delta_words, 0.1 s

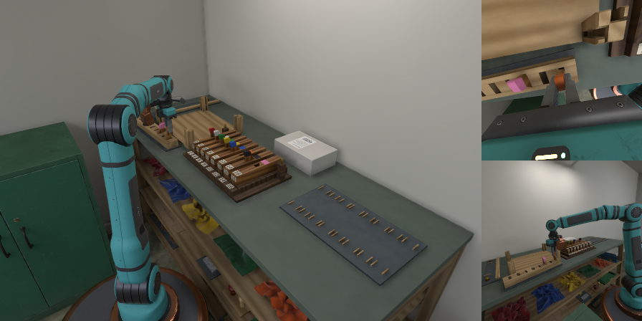R -357 656 1403, 1 100 2, 62 1 -78, 14. Base. Camera 1610, 0 51 86, 100 1 0

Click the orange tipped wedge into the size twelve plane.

R up 3 tipaway 0 close 14 B500500500
